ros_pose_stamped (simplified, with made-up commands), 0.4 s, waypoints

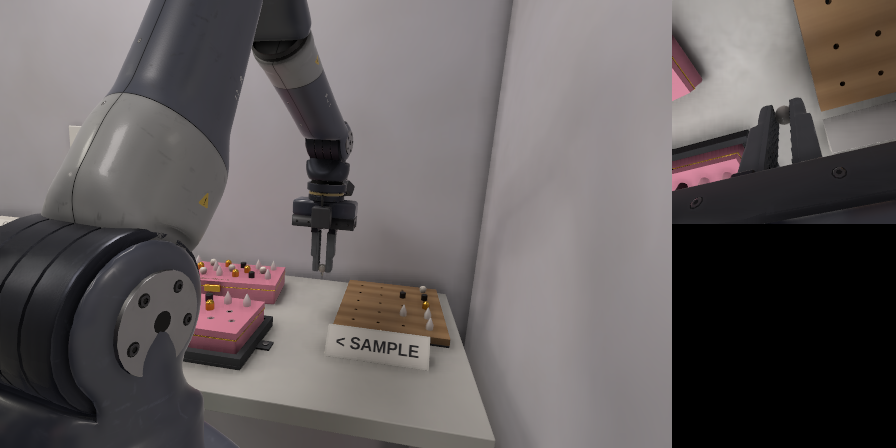R 502 114 965, 1 0 -100, 40 -92 0, 13. Base. Camera -51 -260 1174, 83 52 -19, 54 -84 6
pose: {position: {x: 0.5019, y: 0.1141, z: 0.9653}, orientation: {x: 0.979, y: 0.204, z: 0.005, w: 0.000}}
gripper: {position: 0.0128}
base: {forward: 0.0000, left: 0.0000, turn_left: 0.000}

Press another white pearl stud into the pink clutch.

pose: {position: {x: 0.3673, y: 0.1669, z: 0.9642}, orientation: {x: 0.979, y: 0.204, z: 0.003, w: -0.001}}
gripper: {position: 0.0000}
base: {forward: 0.0002, left: 0.0000, turn_left: 0.000}
